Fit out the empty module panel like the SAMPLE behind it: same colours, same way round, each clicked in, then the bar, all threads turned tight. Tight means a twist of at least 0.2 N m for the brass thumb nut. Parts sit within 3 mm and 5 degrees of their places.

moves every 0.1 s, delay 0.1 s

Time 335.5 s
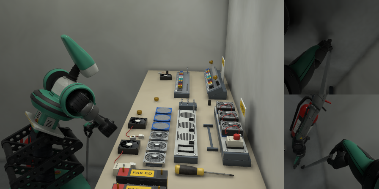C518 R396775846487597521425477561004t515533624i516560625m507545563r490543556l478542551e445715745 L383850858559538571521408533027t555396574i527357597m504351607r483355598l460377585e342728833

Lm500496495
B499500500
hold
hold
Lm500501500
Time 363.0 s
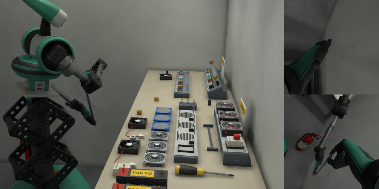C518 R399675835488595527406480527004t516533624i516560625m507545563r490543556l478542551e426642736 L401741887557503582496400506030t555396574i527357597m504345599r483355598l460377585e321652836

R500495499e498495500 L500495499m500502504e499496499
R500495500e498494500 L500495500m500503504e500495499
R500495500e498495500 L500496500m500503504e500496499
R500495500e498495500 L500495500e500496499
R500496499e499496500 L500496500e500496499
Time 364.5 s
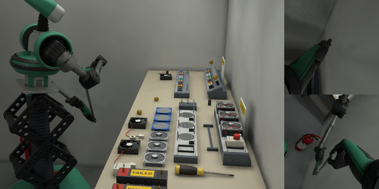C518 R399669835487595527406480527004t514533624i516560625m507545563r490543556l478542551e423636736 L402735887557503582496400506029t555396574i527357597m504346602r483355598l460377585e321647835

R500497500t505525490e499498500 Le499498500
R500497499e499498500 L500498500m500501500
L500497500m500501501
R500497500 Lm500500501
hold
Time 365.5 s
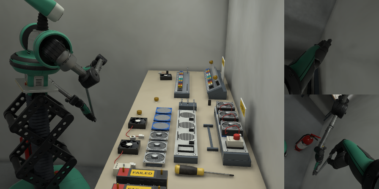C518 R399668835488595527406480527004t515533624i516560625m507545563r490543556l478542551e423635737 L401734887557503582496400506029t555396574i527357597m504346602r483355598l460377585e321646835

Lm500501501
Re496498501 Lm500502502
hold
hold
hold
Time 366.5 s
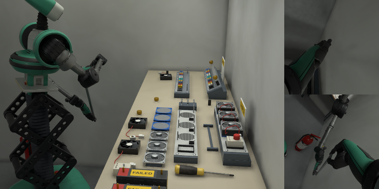C518 R399667835488595527406480527004t515533624i516560625m507545563r490543556l478542551e423634736 L402733887557503582496400506029t555396574i527357597m504347602r483355598l460377585e321645835

R503490497e510497495 L505489499501501500500
R504486496502501500500e512495494 L506485499m501500500
R505483495502501500500e515493492 L507482499501501500500m500501501
R505479495503501499500e518490491 L509478499502501500500
R506478494504501499500e520489490 L510475498m500501500
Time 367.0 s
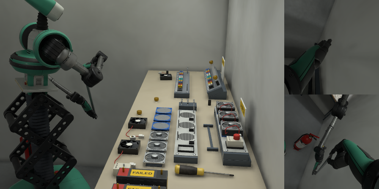C518 R402660833490595531406481527004t515533624i516560625m507545563r490543556l478542551e430631733 L405725886558502582496400505030t555396574i527357597m504346602r483355598l460377585e319642838

R507475492504501499500e519490488 L512471497502501499500m500500499
R508472491504501499500 L513468497502501499500m500501500
R508471491504501499500 L513467497503501499500m500501501
R507470491505502499500 L513466497503501498500m500502502
R507471490505502498500 L513467496503501498500m500502502
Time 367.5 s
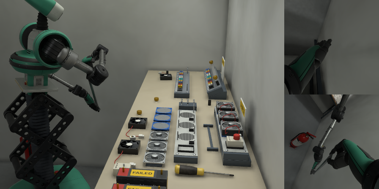C518 R406646829493592538406481528004t515533624i516560625m507545563r490543556l478542551e437628727 L412709884559498580495400502029t555396574i527357597m504346601r483355598l460377585e316637843

R508471490504502498500 L513466497503501499500m500502503
R508471491504501498500 L513466497503501499500m500502503
R508471491504501499500 L514466497503502499500
R507472491504501499500 L514467496503502498500m500500501
R508472491505502498500 L514467496
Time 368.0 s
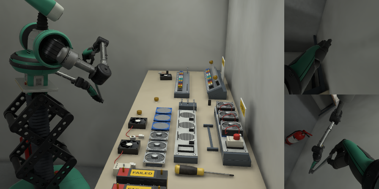C518 R410631824497589546406482530004t515533624i516560625m507545563r490543556l478542551e441625722 L419691882561493579493400497029t555396574i527357597m504348603r483355598l460377585e316633847

R509471491505502498500 L514467496502501499500m500500499
R510470490504502499500 L515466496503501499500m500503503
R510471490504501499500 L516467495503501499500m501505504
R510471491504502498500e511487493 L516467495502501499500m501498497
R511471491504502498500e513483491 L516467495502502499500m501495494
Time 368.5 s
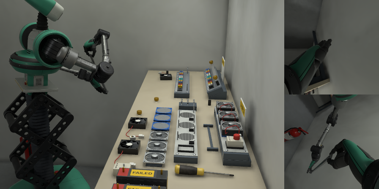C518 R415616820502585553407482532004t515533624i516560625m507545563r490543556l478542551e446620719 L427674880563490577492401494026t555396574i527357597m505352609r483355598l460377585e318630850

R512471490503502499500 L517467494502502498500m500494492
R512471490503502499500 L518467494502502498500m500496493
R512471491503502499500 L519467494m500496493
R512471491503502499500 L519468494502502499500
R513471491504502499500 L519468493502502499500m500500498
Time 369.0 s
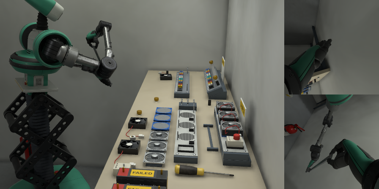C518 R422601815506582557408483534004t515533624i516560625m507545563r490543556l478542551e450613716 L436657876565486575489401492030t555396574i527357597m505345599r483355598l460377585e324629852

R513471490504502498500 L518467494502502499500m500502501
R512471490503502498500 L518467494m499503502
R512471491503502498500 L518467493502502499500m499500501
R512471492504502498500 L518468493502502499500m500500501
R512472492503502499500 L517469494502501499500m500500502
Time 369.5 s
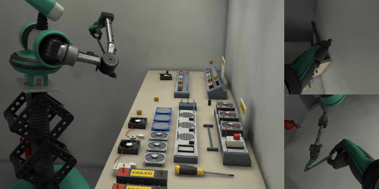C518 R429586811511577562408484537004t515533624i516560625m507545563r490543556l478542551e453607714 L446640873568484572488401489030t555396574i527357597m504345598r483355598l460377585e333629853

R511474492503501499500 L516471495502501499500
R510477493503501499500 L515474495
R508480493502501499500 L513478496501501499500m500502503
R506483494502502499500 L510481497501502499500m501500501
R505486496 L508485497m501501501
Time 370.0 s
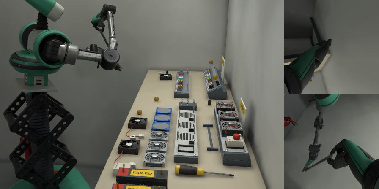C518 R434574807514574565409484538004t515533624i516560625m507545563r490543556l478542551e455601713 L453627870569481570486402487030t555396574i527357597m504346600r483355598l460377585e342629853

R504489497502501499500 L506488497m501502502
R503492498 L504491498501500499500m500503503
R502496499 L502495500m500502503
L501498500m500502503
hold
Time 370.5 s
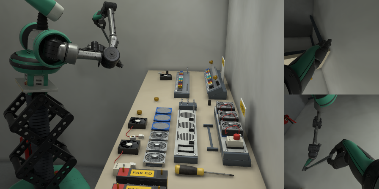C518 R436571807515573566409484539004t515533624i516560625m507545563r490543556l478542551e455600713 L456623870569480570485402487029t555396574i527357597m505347602r483355598l460377585e344628853

hold
hold
hold
R499500499 Lm500500501
Lm500500499
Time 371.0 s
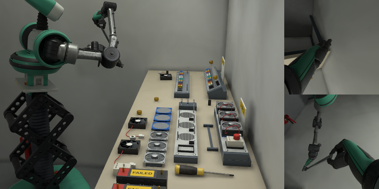C518 R436571807515573566409484539004t515533624i516560625m507545563r490543556l478542551e455600713 L456623870569480570485402487029t555396574i527357597m505348603r483355598l460377585e344628853

hold
Lm500501500
hold
Lm500502502
B501500497
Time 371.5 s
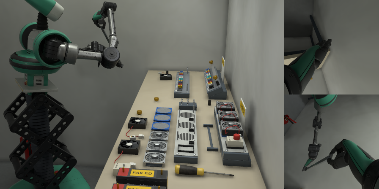C518 R436571807515573566409484539004t515533624i516560625m507545563r490543556l478542551e455600713 L456623870569480570485402487029t555396574i527357597m504347602r483355598l460377585e344628853

Lm500502503 B502499488
R500499499 B504498474
B506497460
Lm500499500 B509496448
Lm500499499 B511495438
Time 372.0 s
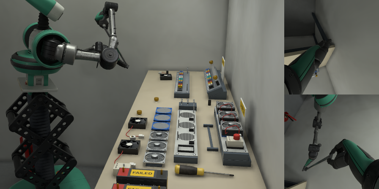C518 R445571797523573564414484549004t515533624i516560625m507545563r490543556l478542551e455600702 L471623858576480562484402488029t555396574i527357597m504347603r483355598l460377585e359628853

Lm500499499 B512494430
Lm500504504 B512494425
Lm500498498 B512493422
Lm500497496 B512493423
B512494426
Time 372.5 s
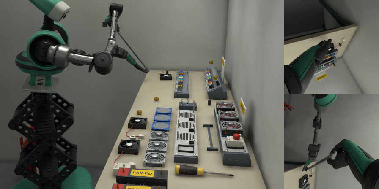C518 R464571769539573556430484570004t516533624i516560625m507545563r490543556l478542551e448600675 L506623820590480539481402493029t555396574i527357597m504348604r483355598l460377585e396628846

Lm500498496 B511495432
Lm500498496 B510495440
L499499501m500497495 B508496450
Lm500497495 B506497462
Lm500498495 B504498476
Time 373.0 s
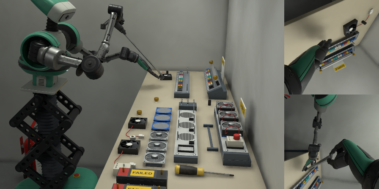C518 R473571745549573547446484583004t516533624i516560625m507545563r490543556l478542551e437600657 L524623787596480520480402497029t555396574i527357597m504347603r483355598l460377585e422628834

Lm500498495 B502499490
Lm500501499
Lm500498496
Lm500501500
Lm500501501
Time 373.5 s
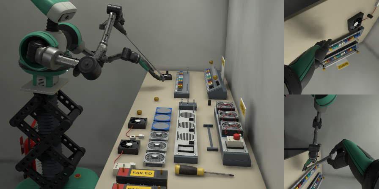C518 R473571743550573546447484583004t516533624i516560625m507545563r490543556l478542551e436600655 L525623784596480518480402497031t555396574i527357597m504344597r483355598l460377585e424628833

Lm500502503
Lm501502503
Lm501502503
Lm501502503
hold
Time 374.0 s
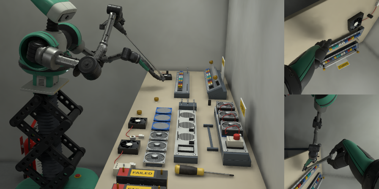C518 R473571743550573546447484583004t516533624i516560625m507545563r490543556l478542551e437600655 L525623784596480518480402497030t555396574i527357597m505346600r483355598l460377585e424628833

Lm500501503
Lm500499499
Lm500501501
R500498500500501500500 L500500499500501500500m500502503
R501496500501502500500 L500500497500501501500m500501502
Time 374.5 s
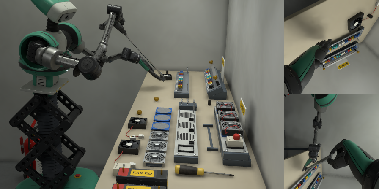C518 R473571743551573546448484584004t516533624i516560625m507545563r490543556l478542551e437600655 L525623784596480518480402497030t555396574i527357597m505346600r483355598l460377585e424628833

R501495500501502500500 L499500495499502501500m499502503
R502494500501503499500 L499500493499503502500m499503503
R503492500501504499500 L500500491499504502500
R504491500501505499500 L500499490499504503500m500502502
R506490500502506499500 L500500489499505503500
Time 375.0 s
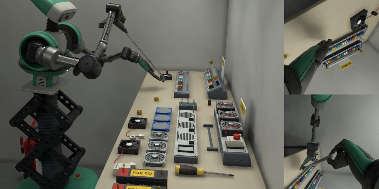C518 R475568743554572544453483587004t516533624i516560625m507545563r490543556l478542551e437598655 L525624780598484513484401500029t555396574i527357597m504348603r483355598l460377585e425628832

R508489501502507499500 L501501488498506504500
R509488502502508499500 L501502487498506504500m501500500
R510489502502508498500 L501502488499506505500
R512490501502508498500 L501502488499506505500
R513490501502507498500 L502502488499506505500m501500500
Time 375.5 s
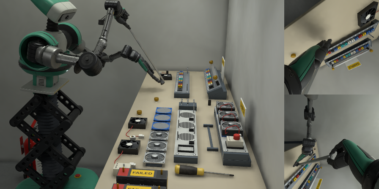C518 R481562744561569538465481592004t516533624i516560625m507545563r490543556l478542551e438594655 L526625773600493503492400504029t555396574i527357597m504348603r483355598l460377585e427627831

R514490501502507498500 L502503489499505505500m501499500
R514492500501507498500 L502503489499505504500
R515493500501507498500 L502503489499505504500
R516494500502507498500 L503504490499505505500m500503503
R517495500502506498500 L503504491499505505500m500504504
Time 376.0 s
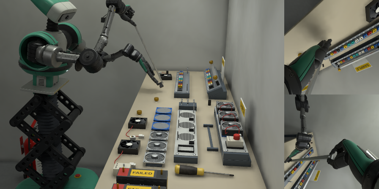C518 R488559743567567532475480595004t516533624i516560625m507545563r490543556l478542551e438591656 L527627767600500494500400506029t555396574i527357597m505346602r483355598l460377585e429627829

R518496499501506498500 L503504492499504504500m499502502
R518496499501506498500 L503504492499504504500m499498498
R519497498501506499500 L502505492500504504500
R519498498501505499500 L502505493500503504500m500499498
R520498499501504499500 L502504494500503503500
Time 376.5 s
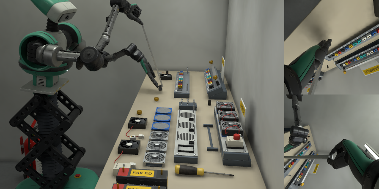C518 R499557742572565525485479597004t516533624i516560625m507545563r490543556l478542551e439589658 L528630762599508487509401506029t555396574i527357597m504346602r483355598l460377585e432626827

R520498499501504500500 L502503495500503503500
R520499499500504500500 L501504496500502502500
R520499499500503500500 L501504497500502502500
R520500500501502501500 L501504498
R520500501501502501500 L501503499500501501500
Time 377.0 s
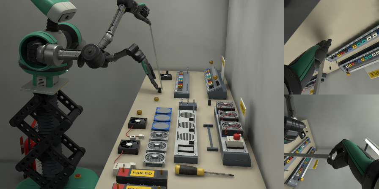C518 R510557742573565521491478597004t516533624i516560625m507545563r490543556l478542551e440587661 L529632760598512483513401506029t555396574i527357597m504347602r483355598l460377585e433626825

R519501501500502501500 L500503499
R518500501500501501500 L500502499
R516500500500501501500 L499502499
R514500500500501501500 L500502500
R511501500500501501500 L500502500500501501500
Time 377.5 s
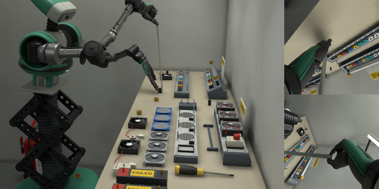C518 R520558742571567519495478597004t516533624i516560625m507545563r490543556l478542551e442583667 L529634759598513482514401506029t555396574i527357597m504347602r483355598l460377585e433626825

R509501501500501501500
R507500501
R504499500 L499500500
R503499499
R502499500
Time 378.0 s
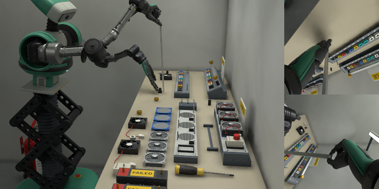C518 R524559742571568518496478597004t516533624i516560625m507545563r490543556l478542551e442581670 L529635760597514481515401506029t555396574i527357597m504347602r483355598l460377585e433626825

R504498500501501499500
R508498501501501498500 L498500500
R511497501500500497500 L496500500
R512495501500500497500 L494499500
R509494500500500497500 L494499500
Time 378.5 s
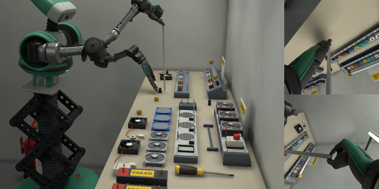C518 R528558742573566518496478597004t516533624i516560625m507545563r490543556l478542551e442580672 L528635759597514481515401506029t555396574i527357597m504347602r483355598l460377585e432626826

R505496500 L496499499
R502497500 L498499499
hold
hold
hold
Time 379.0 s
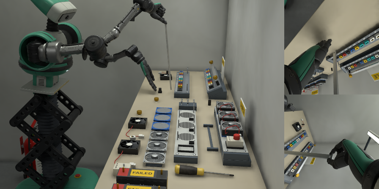C518 R530557742574565518495478597004t516533624i516560625m507545563r490543556l478542551e442578673 L527635759597514481515401506029t555396574i527357597m504347602r483355598l460377585e432627826

R499499500500501500500 L498499501499499500500
R499498500 L497498502
R499496500500501500500 L496496504498499500500
R498495500500501500500 L495495506498499500500
R498493500499502500500 L494494508497498501500
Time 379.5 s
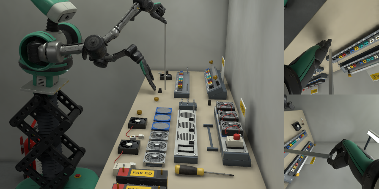C518 R530556742574565517497478598004t516533624i516560625m507545563r490543556l478542551e442578674 L526633761598514483515402508029t555396574i527357597m504347602r483355598l460377585e431626828

R498492500499502501500 L492492510496497501500
R497491500499502501500 L491491512494496501500
R497490500499503501500 L490490514493495501500
R496489500498504501500t504525490i504475488 L490490516492494502500
R495489500498504502500 L490490518491493502500e490501509
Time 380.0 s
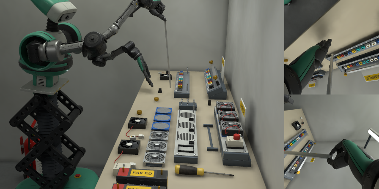C518 R529552742574567511502481598004t516533624i517560625m507545563r490543556l478542551e442573675 L521629768598515489517404520029t555396574i527357597m504347602r483355598l460377585e427626833

R493491501499505502500 L491491518490492503500
R492492501499505503500 L492493519489492503500
R491493502499506504500 L493494520488491503500
R490493502499507505500 L493495520487490504500
R488495503498508505500 L494495521486489504500
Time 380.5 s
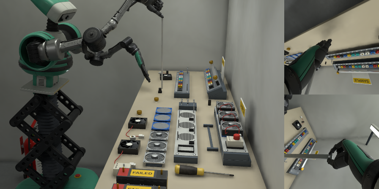C518 R525548742570572503513483598004t515533624i519560625m507545563r490543556l478542551e441569676 L517626779598520501518411543029t555396574i527357597m504347602r483355598l460377585e421626838

R487497503499508506500t505525490i501475488 L495496521485488504500
R486498504499509506500 L495496521485488504500
R485498504499510507500 L495496521485488505500
R485498504500510507500 L495496521486488505500
R485499504501510507500 L495496522486488504500e490505502
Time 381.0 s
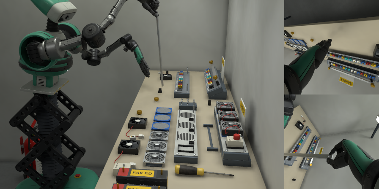C518 R517547744560579490531488594004t518533624i517559625m507545563r490543556l478542551e440564678 L515624791594532515513428568029t555396574i527357597m504347602r483355598l460377585e415626842

R485499504501510507500e497491503 L495496522486488504500
R485498504501510507500e496488503 L495496521486488505500
R485499504502510508500e496487503 L495496521486488505500
R485499505503510509500e495486503 L495496521486487505500
R487499506504510509500e494485503 L495497520487487505500
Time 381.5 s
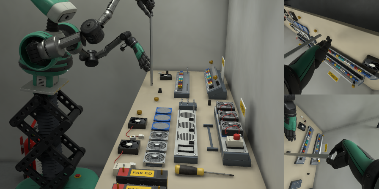C518 R509548746546587483550490586004t519533624i517559625m507545563r490543556l478542551e438559680 L512623802586545525502449586029t555396574i527357597m504347602r483355598l460377585e411629843

R487499507505511510500e493484504 L496496519487487505500
R487499507506511511500e493486505 L497497518487487505500
R487498508508511511500e493485504 L497496516487487505500
R488500509509512511500e493487503 L497498513488487505500
R488500509510512511500e493488500 L497498512488487505500
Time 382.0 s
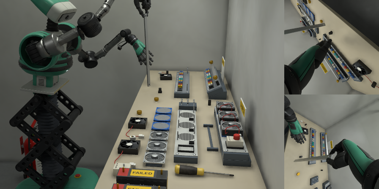C518 R502548750526596487568492573004t519533624i517559625m507545563r490543556l478542551e434551682 L510622812574560531485470594029t555396574i527357597m504347602r483355598l460377585e410631841

R488500510511512511500t501526490e494490500 L498498511488488506500
R488499509512512510500 L498497509488488506500
R488500509513512510500 L498498507488487506500
R488500508513512509500 L499498507489487506500
R489500508513512508500 L499499507489487506500
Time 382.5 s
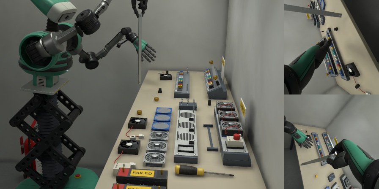C518 R496549755509600503583491556004t518533624i517559625m507545563r490543556l478542551e433549681 L509622816560573532467486593029t555396574i527357597m504347602r483355598l460377585e411632840

R489500509514512508500 L498499507489487506500
R489501509514512508500 L498499507489487506500
R490501509513511507500 L498498507490487506500
R491501509513511506500 L498498508490487506500
R492502509513510505500 L498498508490486506500
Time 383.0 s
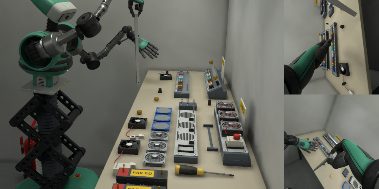C518 R490549762499596528594492532004t518533624i517559625m507545563r490543556l478542551e435553677 L508622820542586528445499583029t555396574i527357597m504347602r483355598l460377585e414632838

R493502509512510504500 L498499508490486506500
R494502509512510504500e501503492 L498499507490486506500
R495501510512510503500t501526489 L498498507490486506500
R495502510512509503500 L498498508490486506500
R495502510512509502500 L498498508491486506500
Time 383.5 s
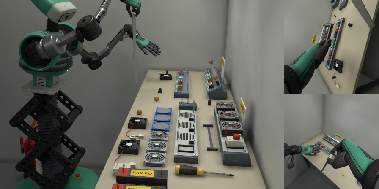C518 R487550768500587549599492513004t516533624i517559625m507545563r490543556l478542551e436556673 L506622824525595520425505566029t555396574i527357597m504347602r483355598l460377585e416631837

R495502510512509502500 L498499508491486506500
R496502509512509501500 L498498508491486506500
R496502510512509501500 L498498508491486506500
R495503509511509501500 L498498507492487506500
R495503509510508500500 L498498507493488505500
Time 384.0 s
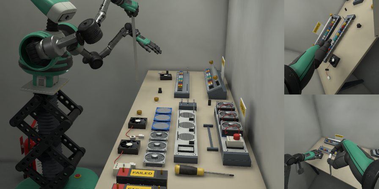C518 R486551773508576564600493496004t515533624i517560625m507545563r490543556l478542551e437559671 L505621827511599510411505546029t555396574i527357597m504347602r483355598l460377585e418630836

R496502507509507500500 L498499507494489505500
R497501507508506500500 L498499505495490504500
R497501505507505500500 L499499504496492503500e504500496
R497501504505504499500 L499499503497494503500
R498500503503503499500 L499499502498496502500
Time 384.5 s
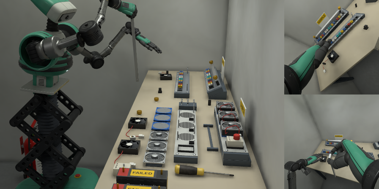C518 R484552777517566574598494483004t515533624i517560625m507545563r490543556l478542551e438561671 L504621830502600501404501528029t555396574i527357597m504347602r483355598l460377585e420630835

R499500502502502500500t505526490 L499500501499497501500
hold
R499499500
L500499500
hold
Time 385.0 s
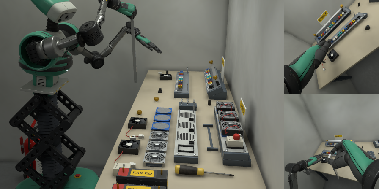C518 R484552778518564574598494481004t516533624i517559625m507545563r490543556l478542551e438561671 L504621830501600500403500526029t555396574i527357597m504347602r483355598l460377585e421630835

hold
B505504500
B513511501
L501501501 B522518501
L504504503499500501500 B529523501
